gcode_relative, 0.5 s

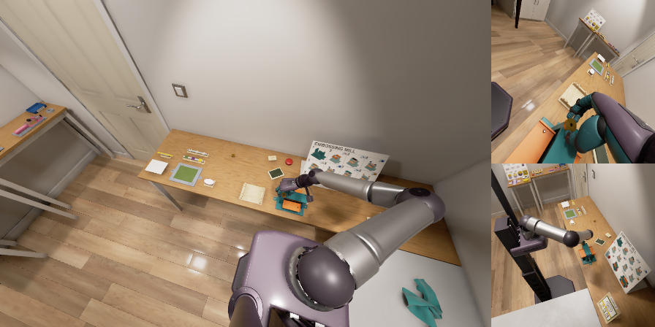R 437 70 934, 0 -1 -100, -16 99 -1, 20, tips 14 29 124, 24 64 125, 7 65 125, -10 42 56, -22 42 51. Base. Camera 10 172 1825, 53 16 -83, 28 -96 0

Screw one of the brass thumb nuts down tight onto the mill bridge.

G91 G1 X0.7 Y2.7 Z0.3 A0.2 B0.6 C-56.2 S5.5
M100 (thumb) 1.4 1.3 -0.1
M100 (index) -0.1 0.1 0.5
